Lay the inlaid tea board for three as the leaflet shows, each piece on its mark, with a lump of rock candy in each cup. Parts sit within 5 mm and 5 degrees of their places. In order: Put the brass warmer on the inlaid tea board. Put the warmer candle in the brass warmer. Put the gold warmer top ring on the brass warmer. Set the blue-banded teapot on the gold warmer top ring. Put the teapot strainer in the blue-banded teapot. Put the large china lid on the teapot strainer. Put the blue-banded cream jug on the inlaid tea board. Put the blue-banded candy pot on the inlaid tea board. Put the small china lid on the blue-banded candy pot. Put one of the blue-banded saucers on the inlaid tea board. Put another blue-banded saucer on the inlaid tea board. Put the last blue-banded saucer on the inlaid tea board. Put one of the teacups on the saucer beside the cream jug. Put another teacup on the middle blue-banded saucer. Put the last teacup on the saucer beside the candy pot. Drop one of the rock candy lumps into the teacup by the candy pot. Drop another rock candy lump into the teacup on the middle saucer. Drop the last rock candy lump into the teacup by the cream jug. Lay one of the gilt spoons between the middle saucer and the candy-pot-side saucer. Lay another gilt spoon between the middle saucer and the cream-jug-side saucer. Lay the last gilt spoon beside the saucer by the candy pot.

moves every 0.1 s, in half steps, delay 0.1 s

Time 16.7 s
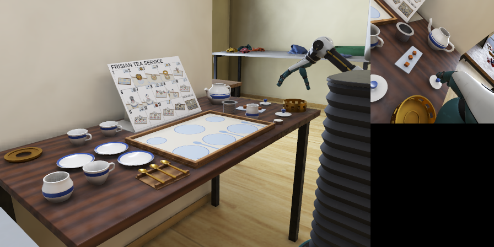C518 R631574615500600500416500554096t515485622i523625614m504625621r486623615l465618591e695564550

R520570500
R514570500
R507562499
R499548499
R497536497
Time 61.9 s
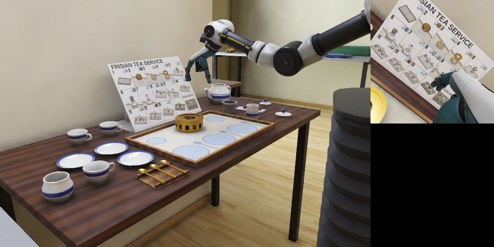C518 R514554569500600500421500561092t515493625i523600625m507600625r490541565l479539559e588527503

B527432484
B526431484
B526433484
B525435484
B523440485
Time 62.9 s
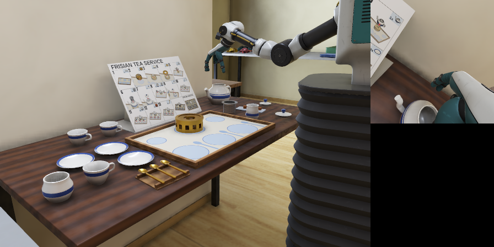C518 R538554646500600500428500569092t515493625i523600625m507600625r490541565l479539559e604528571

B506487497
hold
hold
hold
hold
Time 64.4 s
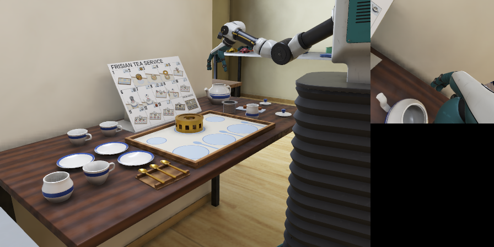C518 R541554656500600500429500570092t515493625i523600625m507600625r490541565l479539559e606528579

R513566505
R511568500
R508558500
R504546499
R501534499
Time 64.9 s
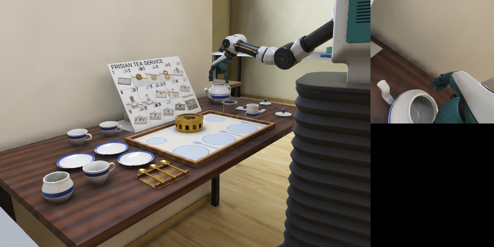C518 R544569658500600500429500571092t515493625i523600625m507600625r490541565l479539559e609532578

R500516497
hold
hold
hold
Rt500504500i500494500m500495500
hold
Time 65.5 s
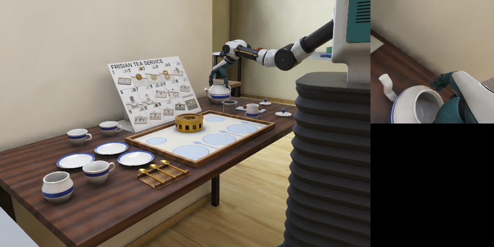C518 R544575658500600500429500571092t515493625i523600625m507600625r490541565l479539559e609533577

Rt500504500i500494500m500495500
Rt500503499i500494500m500495500
Rt500504500i500494500m500495500
Rt500504500i500494500m500495500
Rt500505500i500494500m500495500
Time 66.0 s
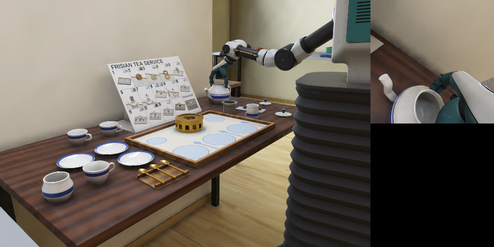C518 R544575658500600500429500571076t515500624i523590625m507592625r490541565l479539559e609533577

Ri500494500m500495500
Rt500504500i500499500m500495500
Rt500499500m500499500
Rt500513500i500493500m500495499r500500499l500500499
Rt501528498i499485499m500488498r500500497l501500497
Rt502538494i499480498m499482496
Rr500500497l501501497
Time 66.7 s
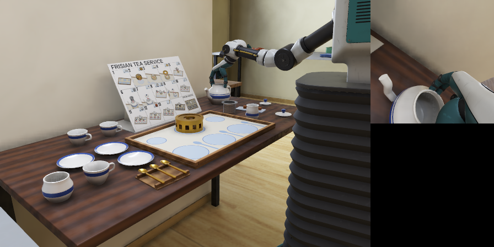C518 R544575658500600500429500571065t515506625i524586625m506586625r490541564l479539558e609533577

Rt502537493i498479497m500480496r500500497l501501497
R501494499
R501478499r500500497l500500498
R502456496500502500500
R500422494500508500500i498480498r500501497l500500498
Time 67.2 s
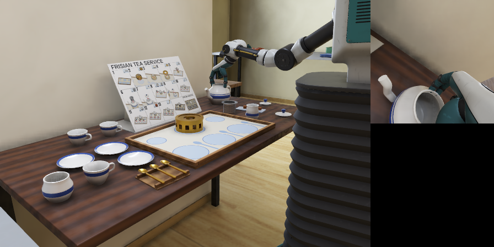C518 R544575658500600500429500571063t515507625i524585625m506586625r490541560l479540554e609533577

R502396490500516500500
R500380480500520500500
R499378465500524500500t503537493r499501499l500501499
R500394442500524500500
R499412424500524500500
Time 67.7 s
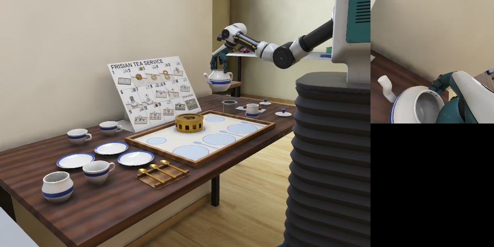C518 R544553655500600500439500579063t515507625i524585625m506586625r490542557l479540552e607531577

R499444418500520500500
R499468424499516499500r500501499l500501499
R500488450
R501492477
hold
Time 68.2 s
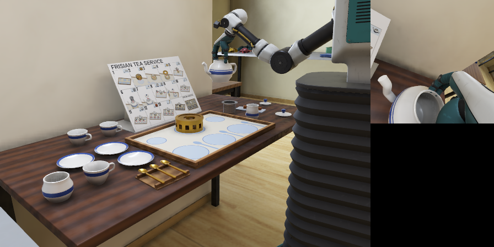C518 R544541640499600500451500587063t515507625i524584625m506586625r490543556l478541551e603536569

R501494499500500500500
R502494496
hold
hold
hold
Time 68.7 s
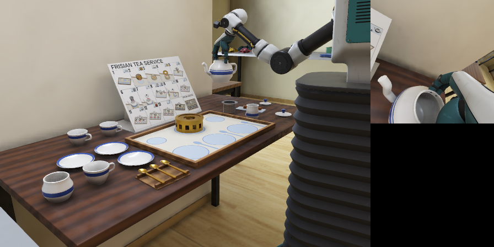C518 R544541638500600500452500587063t515507625i524584625m506586625r490543556l478542551e603536569

hold
B497505505
B493514513
B487525522
Rt504537493 B482534530
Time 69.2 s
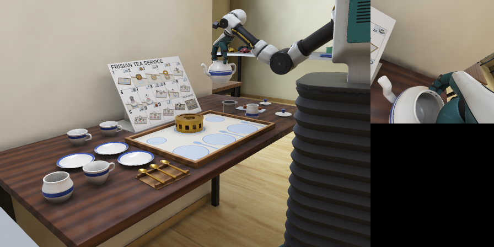C518 R542542636500600499450501587063t515507625i524584625m506586625r490543556l478542551e601536566

B477542537
B473547543
B470551547
B470552548
B470552548
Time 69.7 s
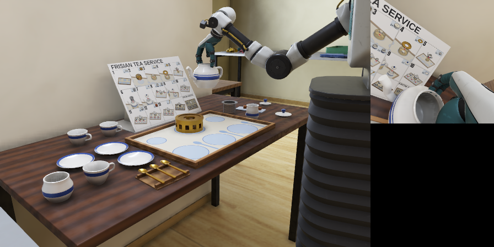C518 R524541601500600500440500580063t516507625i524585625m506585625r490543556l478542551e590536536

B472550546
B475544540
B480537534
B484529527
B490519518
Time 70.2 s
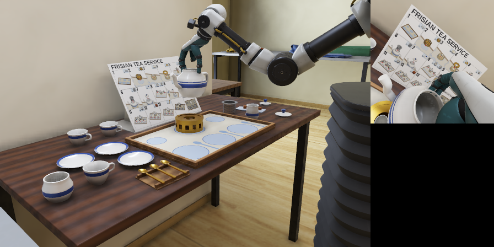C518 R505541551500600500428500569063t516507625i524585625m506585625r490543556l478542551e582536503

B495509508
hold
hold
hold
hold
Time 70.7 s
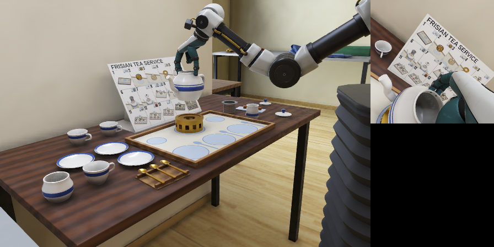C518 R503542542500600500426500567063t516507625i524585625m506585625r490543556l478542551e581536495

hold
hold
hold
hold
hold
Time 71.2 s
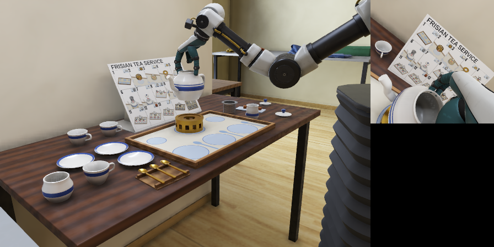C518 R503541541500600500426500567063t516507625i524585625m506585625r490543556l478542551e581536495

hold
R503514497
R503534497
R506558497t501537493
R504560499
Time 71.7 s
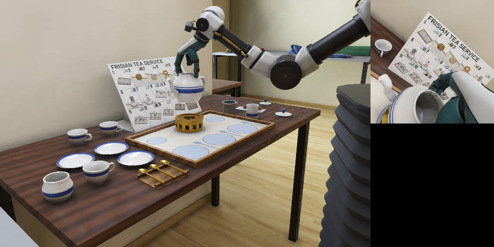C518 R503545541500600500426500567063t516507625i524585625m506585625r490543556l478542551e582538495

R506558497500502500500
R504548499
R503536497
R503526497
R503510497
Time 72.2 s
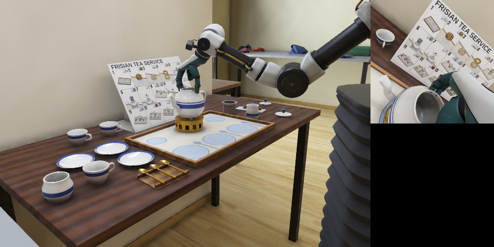C518 R504559542500600500426500567063t515507625i524584625m506585625r490543556l478542551e587543494

hold
hold
R501498499t501519499i499490500m500491499
Rt501500500i500499500m500499500
Rt500498500i500502500m500502500
Rt500497500i500504500m500504500
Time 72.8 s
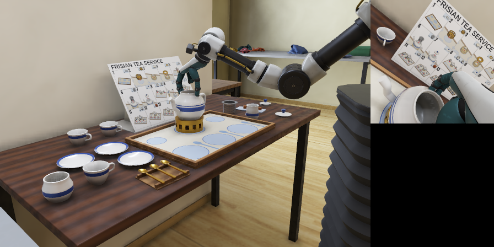C518 R504561542500600500426500567065t515505625i524585626m507586625r490543556l478542551e588544493

Rt500491500i500510500m500511500r500499502l500499501
Rt500487499i499513500m500513500r500497503l501497503
Rt500492500m500509500r500498506l500499504
Rt500498500r500499504l501499503
Rl501500506
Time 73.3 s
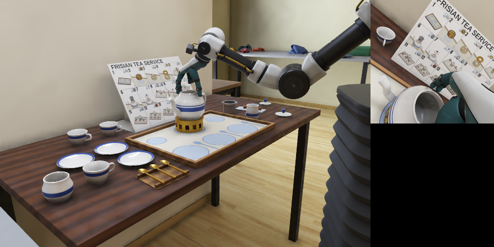C518 R504561542500600500426500567090t515493624i524598626m507598625r490541558l478540553e588544493

Rt500502500r500501504
hold
Rr500500502
Rr500500502
R502492496r500499501
R503472497
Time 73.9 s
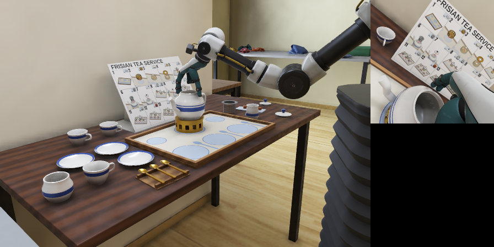C518 R504561542500600500426500567090t515494624i523600625m507599625r490541565l479539559e588544493

R506448503
R522444529
R543460556500502500500
R560478581500504500500
R567490591500504500500
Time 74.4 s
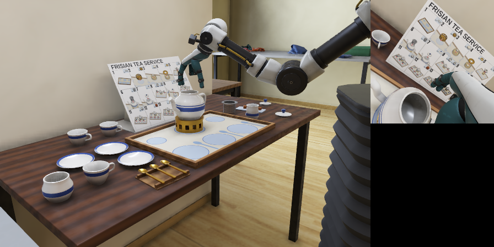C518 R507553547500600500426500568090t515494624i523600625m507599625r490540566l479540559e589542499

R571496595500504500500
R570496594
R570494591500504500500
R571494592
R571496592500504500500
